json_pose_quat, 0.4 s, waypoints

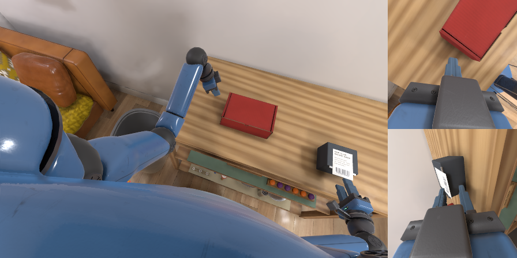R 394 -484 81, 91 -2 -42, -42 1 -91, 32. L 617 96 137, 18 -39 -91, -91 -41 0, 0. Base. Camera 90 21 792, 43 15 -89, 33 -94 0
{"right": {"position": [0.394, -0.484, 0.081], "rotation": [0.376, -0.590, 0.602, -0.383], "gripper": 0.032}, "left": {"position": [0.617, 0.096, 0.137], "rotation": [0.117, 0.820, -0.529, 0.183], "gripper": 0.000}, "base": [0.000, 0.000, 0.000]}

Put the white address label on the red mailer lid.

{"right": {"position": [0.399, -0.483, 0.080]}, "left": {"rotation": [0.117, 0.821, -0.528, 0.183], "gripper": 0.001}}
